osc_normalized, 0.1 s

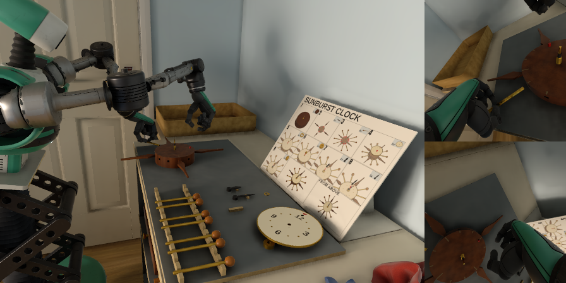R 597 -19 125, -44 -34 -83, 85 14 -50, 8, tips 17 31 107, 18 64 108, 7 43 74, -10 40 66, -22 39 60. L 439 127 37, 3 -5 -100, -86 -51 0, 0, tips 18 -36 107, 19 -54 109, 6 -45 63, -10 -43 56, -22 -42 50. Base. Camera 334 -1009 457, 30 89 -34, 95 -31 3

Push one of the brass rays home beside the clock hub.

[0.000, 0.000, 0.000, 0.000, 0.000, 0.000, 0.84, 0.000, 0.000, 0.000, 0.000, 0.000, 0.000, 0.000, 0.000, 0.000, 0.000, 0.000, 0.000, 0.000, 0.000, 0.000, 0.004, -0.009, -0.006, 0.020, 0.015, 0.011, 1.00, 0.000, 0.000, 0.000, 0.000, 0.000, 0.000, 0.000, 0.000, 0.000, 0.000, 0.000, 0.000, 0.000, 0.000, 0.000, 0.000, 0.000, 0.000]
